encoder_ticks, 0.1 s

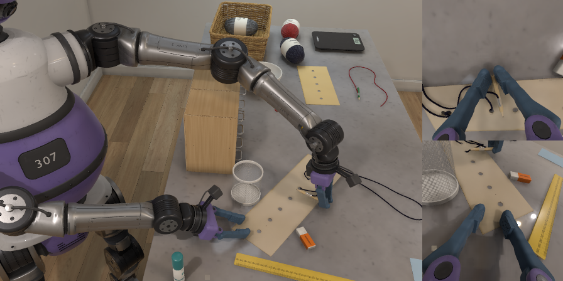R joints 58 -22 -85 39 -123 16 1, 540 317 18, 40 79 -47, 89 -45 0, 28. L joints 84 48 -104 46 -83 62 16, 628 547 26, 20 7 -98, 31 -95 0, 6. Torso joints 310. Camera 961 -136 836, -58 49 -65, 64 77 1
2708,1798,1085,2497,647,2233,2060,28,2999,2599,862,2568,1103,2751,2225,6,310

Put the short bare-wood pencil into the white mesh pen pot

2706,1787,1074,2469,681,2231,2029,27,3017,2604,864,2575,1100,2770,2226,5,309
